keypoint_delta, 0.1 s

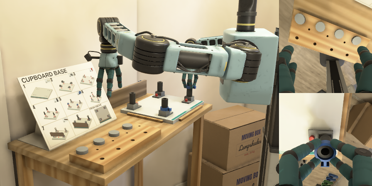R 274 437 1719, 1 100 -2, 52 1 85, 15, tips 20 -15 130, 19 16 130, -19 15 130, -19 -16 130. L -107 304 1145, 0 100 0, 23 0 97, 112, tips 19 66 131, 19 -66 131, -19 -66 131, -19 66 131. Base. Camera 512, 0 27 96, 100 0 0

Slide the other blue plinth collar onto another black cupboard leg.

R500513499508500513493500489t498512496i503478490m503480491r503521490 L500500500500500500500500500
